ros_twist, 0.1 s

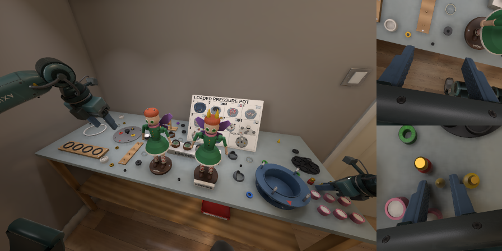R 553 -477 770, 45 24 -86, 47 -88 0, 29. L 438 419 1029, 32 -1 -95, 0 -100 1, 67. Base. Camera 116 20 1286, 82 19 -54, 22 -97 0

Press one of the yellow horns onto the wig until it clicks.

right_twist: {linear: {x: -0.005, y: -0.006, z: -0.019}, angular: {x: 0.00, y: 0.00, z: 0.00}}
right_gripper: {position: 0.029}
left_twist: {linear: {x: 0.000, y: 0.000, z: 0.000}, angular: {x: 0.00, y: 0.00, z: 0.00}}
left_gripper: {position: 0.067}
cmd_vel: {linear: {x: 0.000, y: 0.000}, angular: {z: 0.00}}
